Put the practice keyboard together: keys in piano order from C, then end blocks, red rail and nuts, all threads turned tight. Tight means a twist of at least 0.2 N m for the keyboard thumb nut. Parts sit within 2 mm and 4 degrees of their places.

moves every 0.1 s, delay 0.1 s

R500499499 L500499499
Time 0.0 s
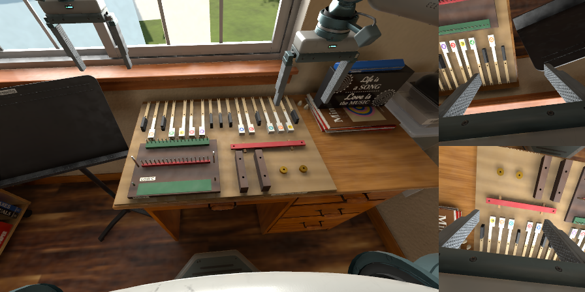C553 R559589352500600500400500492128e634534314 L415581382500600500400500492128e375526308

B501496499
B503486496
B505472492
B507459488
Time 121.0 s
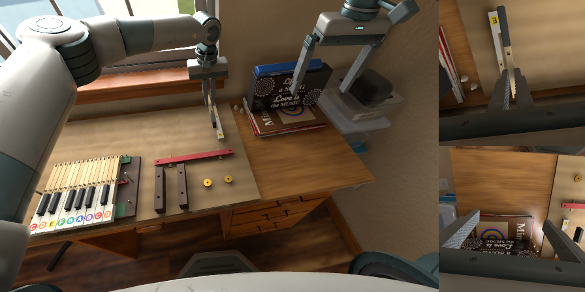C553 R569581354500600500400500492128e638533309 L490624390500600501402500482012e425545335

L447491448
L446495448
L446497448
L446499449
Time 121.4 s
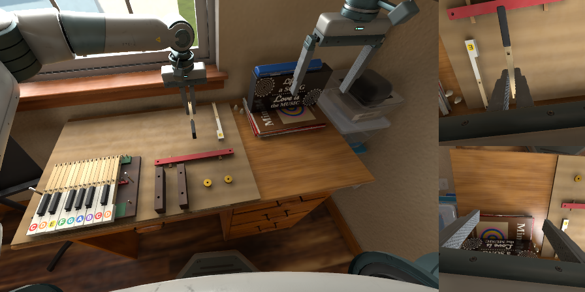C553 R569582354500600500400500492128e638533309 L473620374500600501402501482012e402540328

L446500449
L446500449e444497464
L446500449
L447500449
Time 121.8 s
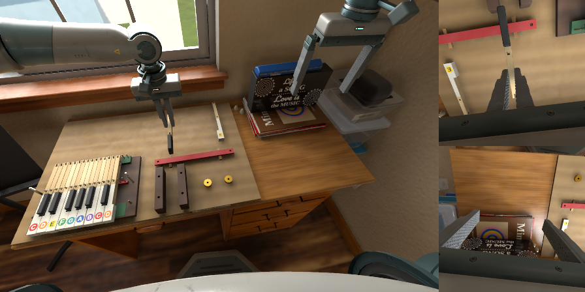C553 R569582354500600500400500492128e639533309 L456620358500600501402501482012e382539317

L447500449
L447500449
L447500449e451503447
L449501451
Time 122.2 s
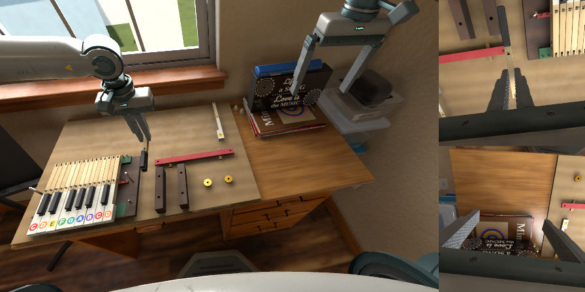C553 R569582354500600500400500492128e639533309 L439620342501600500402501482012e365539303

L455503457
L464508465
L476515477
L487519486
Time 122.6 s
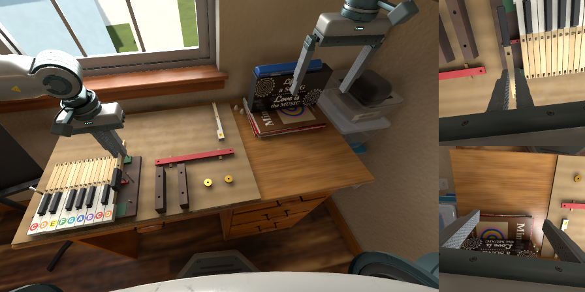C553 R569582354500600500400500492128e639533309 L424622328501600500402501482012e351541286

L495515494
hold
hold
hold
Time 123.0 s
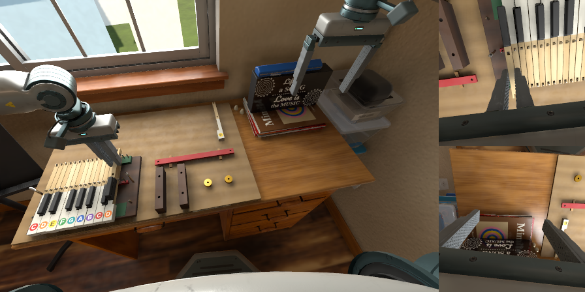C553 R569582354500600500400500492128e639533309 L421627325500600500402500482012e349545282

hold
L500501499
L500503500501499500500
L500507500
L500511500
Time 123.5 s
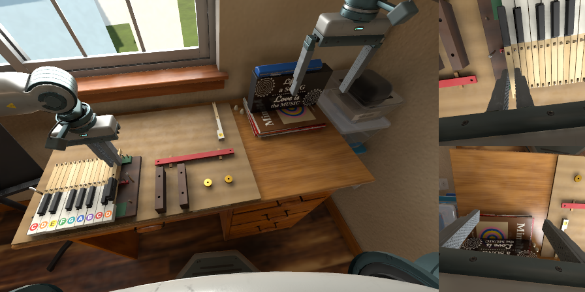C553 R569582354500600500400500492128e639533309 L421627325500600500402500482012e349545282

L500516499
L500519499500500500510
L500515499500500501507
hold
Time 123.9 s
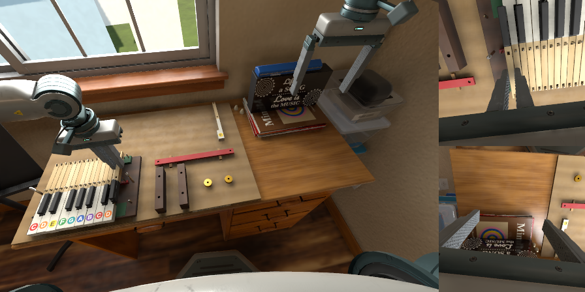C553 R569582354500600500400500492128e639533309 L421632325500600500402500481021e349547283

hold
L500498499
L502489500e503492503
L506480505
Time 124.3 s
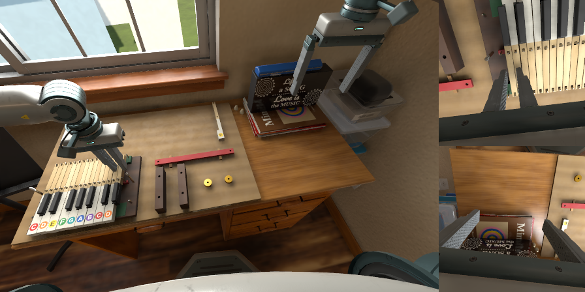C553 R569582354500600500400500492128e639533309 L421634325500600500402500481019e349548284

L519480519
L534486533
L546494545
L551499551e547496558
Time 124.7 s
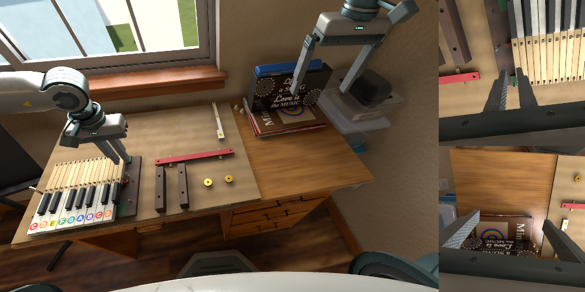C553 R569581354500600500400500492128e639533310 L426629331500600500402500481019e353544290

L553501552e551497556
L553501552e553499552
L553500552501500499500e555501548
L552501552e556504544
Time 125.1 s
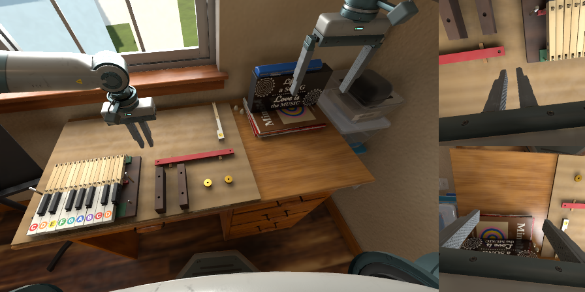C553 R569582354500600500400500492128e639533309 L442629347499600500402499481019e369543308

L552501552e557505540
L552502552e559507537
L552501553e563508535
L552501553e564509531
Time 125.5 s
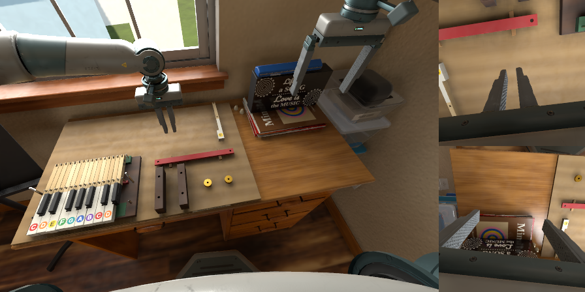C553 R569582354500600500400500492128e639533309 L459630364500600499402500481019e388544321

L552501552e567510528
L552501552
L551501553
L551502552
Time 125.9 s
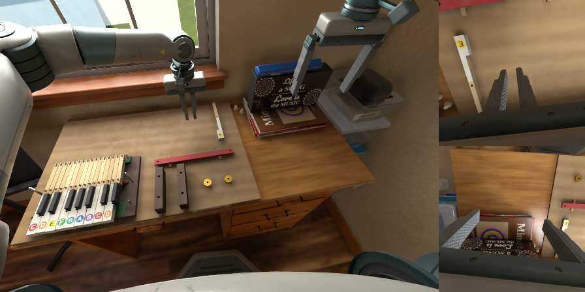C553 R569581354500600500400500492128e638533309 L476630381500600499402500481019e409547331

L547503549
L542505543
L530512531
L518518519
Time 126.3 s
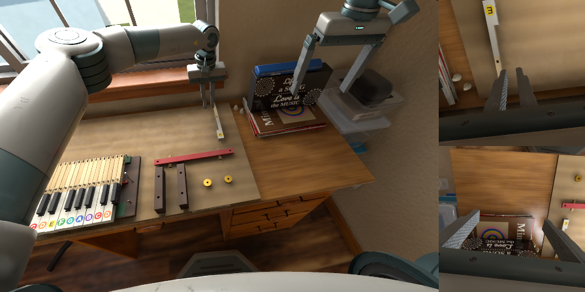C553 R569581354500600500400500492128e638533309 L492631398500600499402500481019e434552336

L507516509
hold
L499503501
hold
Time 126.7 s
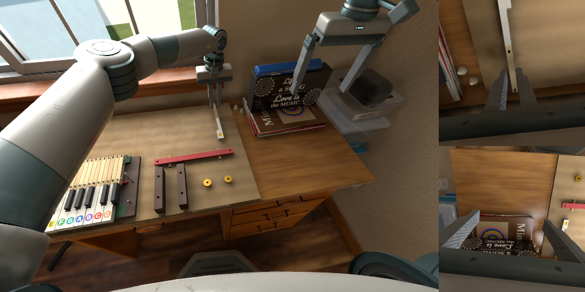C553 R569581354500600500400500492128e638533309 L497636403500600500402500481019e445556336

hold
hold
hold
hold
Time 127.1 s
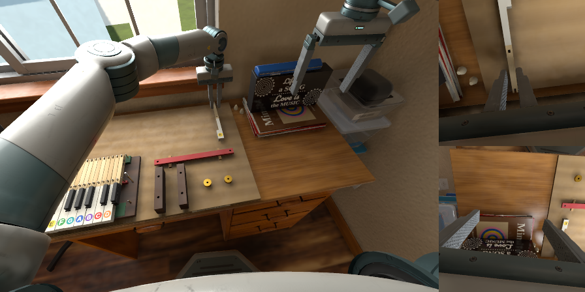C553 R569581354500600500400500492128e638533309 L497637403500600500402500481019e445557336

L498498498
hold
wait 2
L499505498500501500500
L499510498
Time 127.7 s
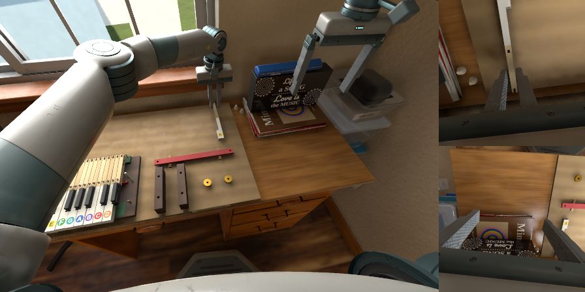C553 R569581354500600500400500492128e638533309 L497637403500600500402500481019e444556336

L499515497
L499515498
L499510498
hold
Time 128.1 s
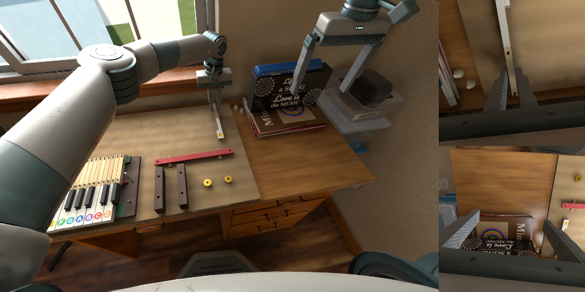C553 R569581354500600500400500492128e638533309 L497641403500600500402500482019e445559336

hold
L499500498500500500490
L499499499
hold
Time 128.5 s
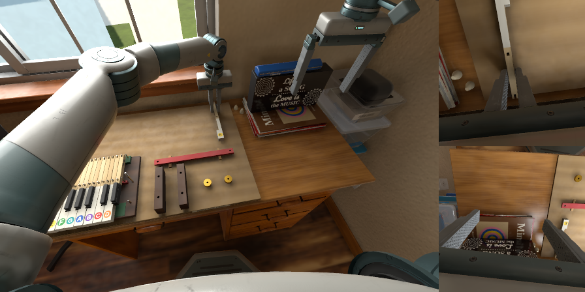C553 R569581354500600500400500492128e638533309 L497642403500600500402500482012e445560336

hold
L499498498500500500496
L499489498
L498477497
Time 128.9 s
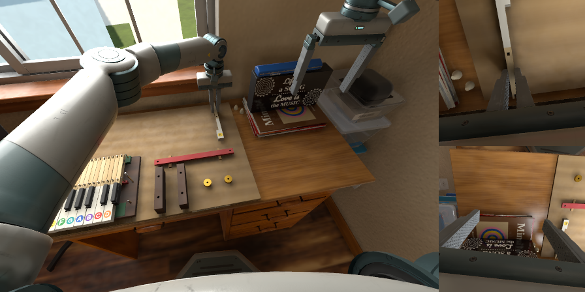C553 R569581354500600500400500492128e638533309 L497642403500600500402500482012e445560336

L493462492
L485453484
L473456471
L461465459
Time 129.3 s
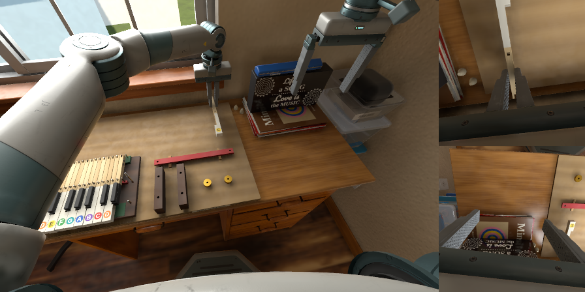C553 R569581354500600500400500492128e638533309 L494631400499600501402500482012e440554336

L454475451499500499500e427475488
L451480448
L450484447
L450488446
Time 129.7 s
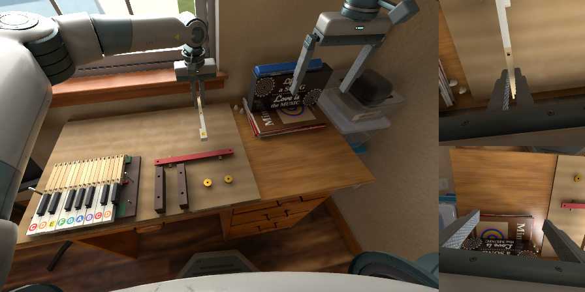C553 R569581354500600500400500492128e638533309 L481623386500600501402501482012e417544333

L449493445
L449496445
L449498445
L449499445e443495466
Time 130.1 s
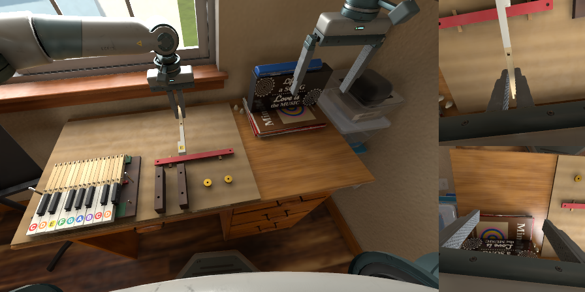C553 R569581354500600500400500492128e639533309 L465620369500600501402501482012e395540325

L449499445
L449500445
L449500445
L449500446
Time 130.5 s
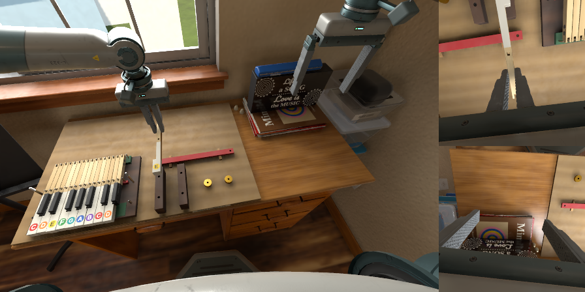C553 R569582354500600500400500492128e639533309 L448620352500600501402501482012e376539313

L449500446
L450501447e454504448
L455503452
L463507459
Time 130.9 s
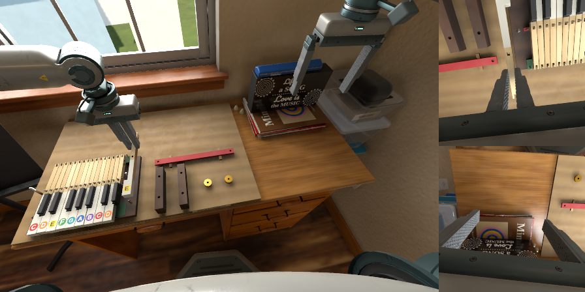C553 R569582354500600500400500492128e639533309 L432621335501600501402501482012e359540297

L475514472
L486519484
L494516493
hold
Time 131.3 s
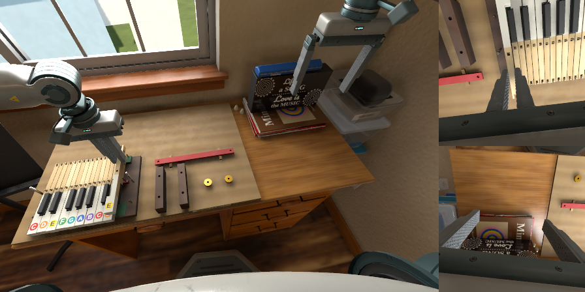C553 R569581354500600500400500492128e639533310 L424625326500600500402500482012e351543286

hold
hold
hold
hold
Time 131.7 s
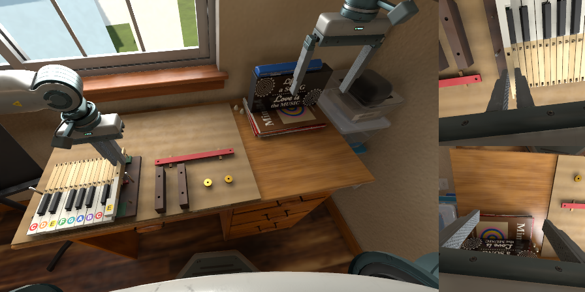C553 R569582354500600500400500492128e639533309 L424627326500600500402500482012e350545285

hold
hold
L502500500
hold
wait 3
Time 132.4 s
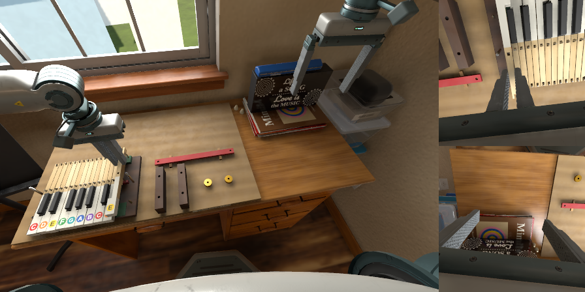C553 R569582354500600500400500492128e639533309 L424627326500600500402500482012e351545286

L500500498
L501502498
L501507498
L500512499
L500517499
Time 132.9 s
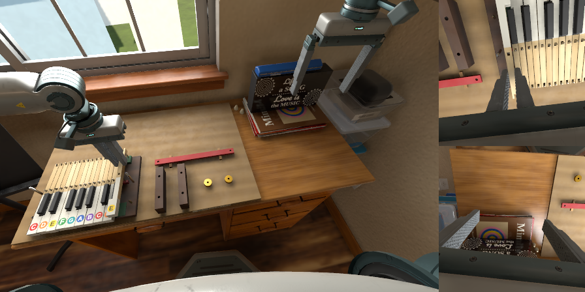C553 R569581354500600500400500492128e639533309 L424628326500600500402500482012e351545286

L500519499500500501510
L500514499501500501507
hold
hold
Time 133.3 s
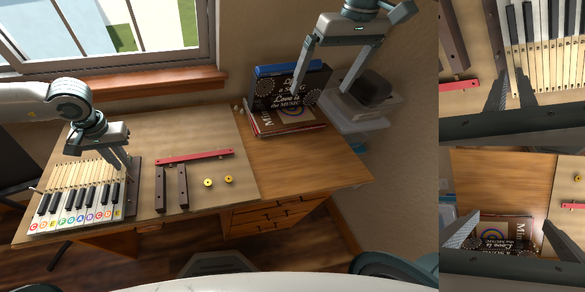C553 R569582354500600500400500492128e639533309 L424634326500600500402500482019e351548287

L500498499
L500491499
L501482499e501489500
L507471497e504483503
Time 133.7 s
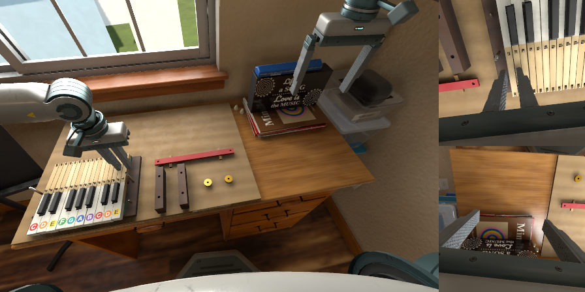C553 R569582354500600500400500492128e639533309 L424633326500600501402500482019e351548287

L515465493499499500521e506479507
L530473487e514483519
L544487482e523490532
L554499478e533494543
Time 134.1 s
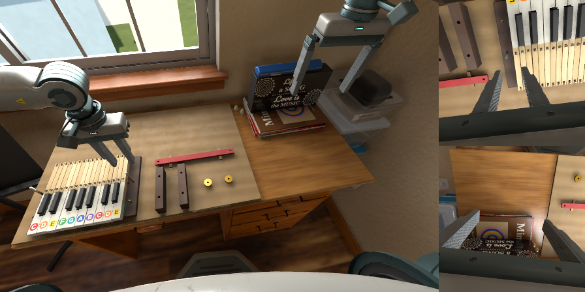C553 R569582354500600500400500492128e639533309 L430624324500600500402500481040e353542289

L557505477e539497547
L554508478500500499500e540500544
L546512480
L532516486
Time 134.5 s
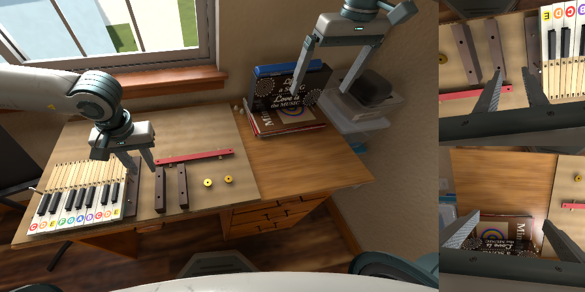C553 R569582354500600500400500492128e638533309 L448625317499600500402499481040e364541303

L519518491
L508515495
hold
hold
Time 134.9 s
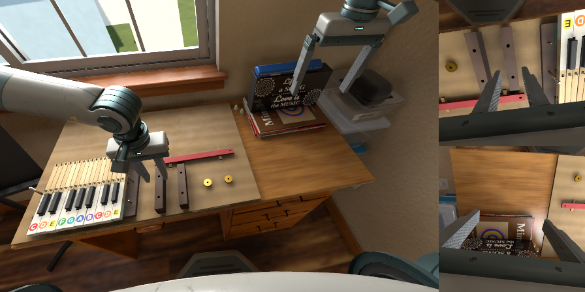C553 R569582354500600500400500492128e639533309 L454631314500600500402500481040e372544310

hold
hold
L500506499500501500500
L500513499
L500518499
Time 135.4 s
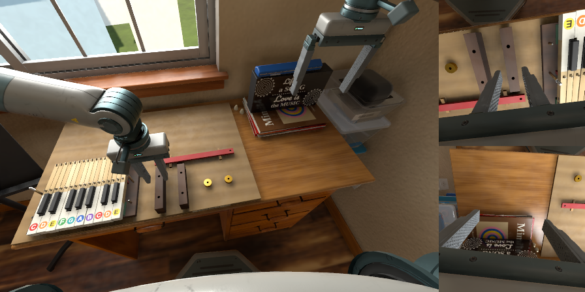C553 R569582354500600500400500492128e639533309 L454631314500600500402500482040e372545310

L499519499
L499513499
L499507499
hold
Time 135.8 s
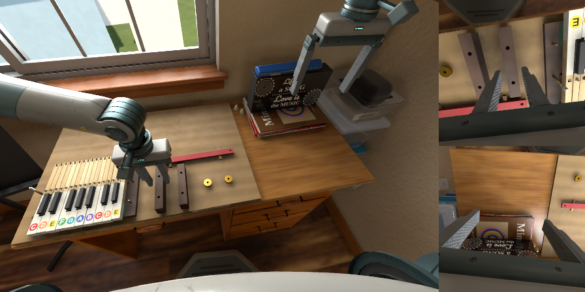C553 R569582354500600500400500492128e639533309 L454637314500600500402500482040e372549311

L500500499500500500474
hold
hold
hold
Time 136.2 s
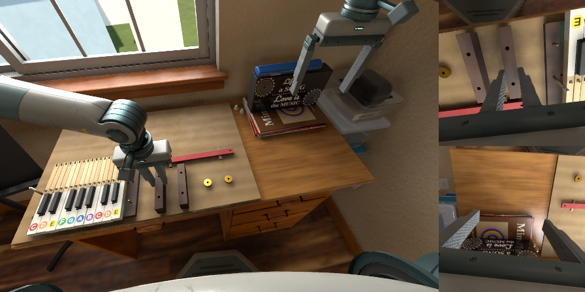C553 R569582354500600500400500492128e639533309 L454638314500600500402500482023e372550311

L500498499
L500490499
L500478499e500482498
L500460499
L498446499
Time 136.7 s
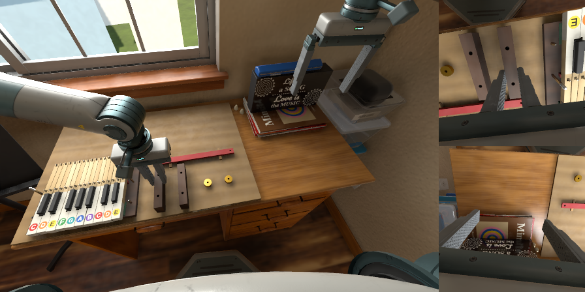C553 R569582354500600500400500492128e639533309 L454634314500600500402500482023e372548311

L488441497
L475446495
L457463492e460482454
L443480489e450497442
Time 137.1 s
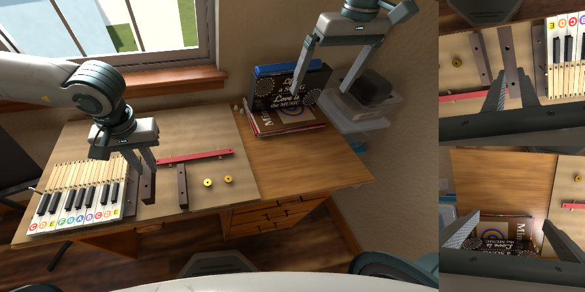C553 R569582354500600500400500492128e638533309 L450616313500600500402500482023e368536305

L433493488e447508433
L430498487e447517427
L429500487e453519424
L429500487e460520423
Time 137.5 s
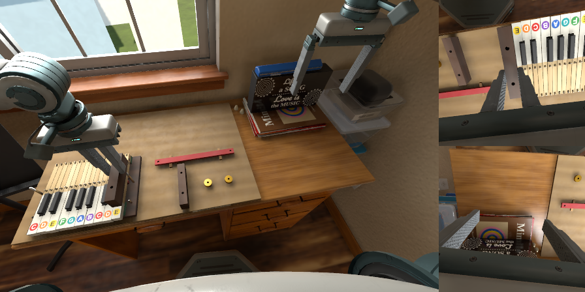C553 R569582354500600500400500492128e639533309 L429614310501600500402501482023e351537285

L430500488
L430499488
L429499488
L429499488
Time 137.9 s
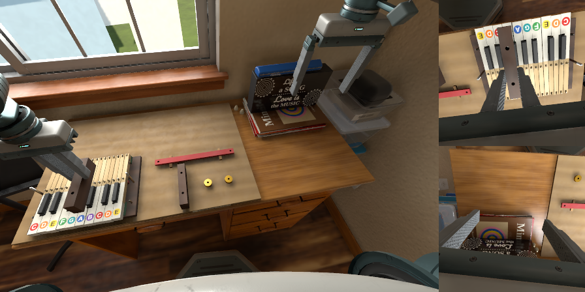C553 R569582354500600500400500492128e639533309 L407614307501600500402501482023e339545259

L429499488
L430499488
L432499488
L438501489
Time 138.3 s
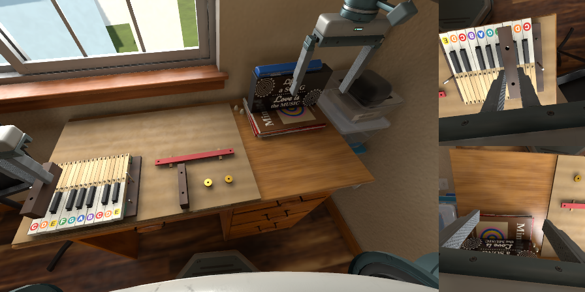C553 R569582354500600500400500492128e639533310 L387614304501600500402501482023e335552236

L453506492
L469511495
L484510497
hold
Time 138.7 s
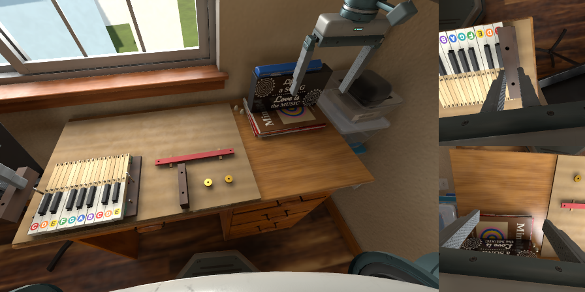C553 R569582354500600500400500492128e639533310 L369616301501600500402501482023e335556224

hold
hold
L501499500
hold
hold
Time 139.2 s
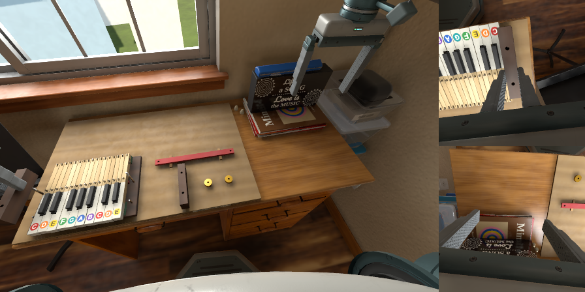C553 R569582354500600500400500492128e639533310 L368618301500600500402500482023e335557223

hold
hold
L502498499
hold
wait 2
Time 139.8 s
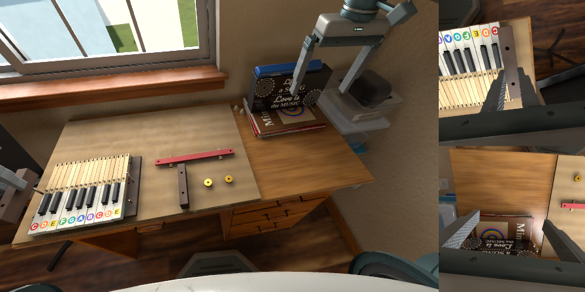C553 R569582354500600500400500492128e639533310 L368617301500600500402500482023e335557223

hold
L500500499
L500502499
L500503499501499500500
L501504499
L501504500500499501500
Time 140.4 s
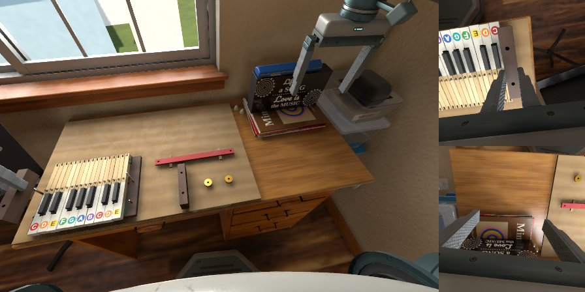C553 R569582354500600500400500492128e639533310 L368618301500600500402500482023e335557223

L501505500499500502500
L501506501498500502500
L501506501498500502500
L501505501
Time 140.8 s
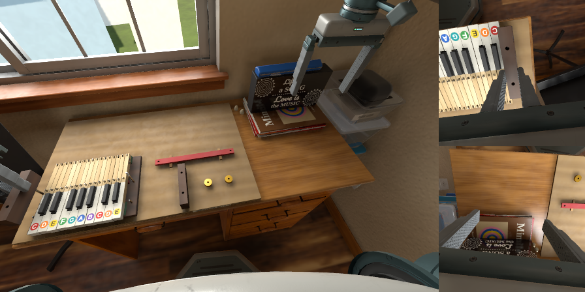C553 R569582354500600500400500492128e639533310 L368620301499600499402499481023e334556224

L501505501
L501505501
L501505501
L501504500
